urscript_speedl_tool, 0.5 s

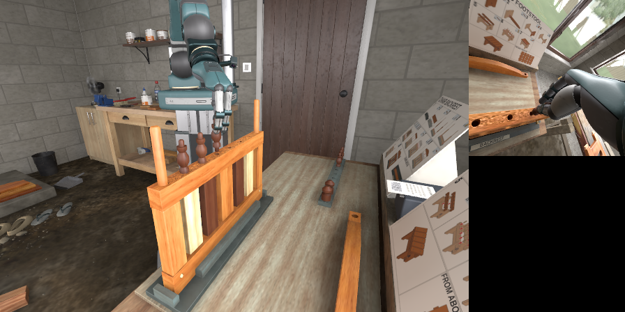R -33 108 480, -2 100 -9, 34 -8 -94, 3, tips 15 36 124, 20 51 124, 4 57 125. Base. Camera 1199, -1 34 94, 100 2 0

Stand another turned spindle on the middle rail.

speedl(in_tool([-0.001, -0.003, 0.019, 0.00, 0.00, 0.00]), a=5)
rq_move(255)
set_thumb([0.000, 0.000, 0.000])
set_index([0.000, 0.000, 0.000])
set_middle([0.000, 0.000, 0.000])
set_base([0.000, 0.000, 0.000])
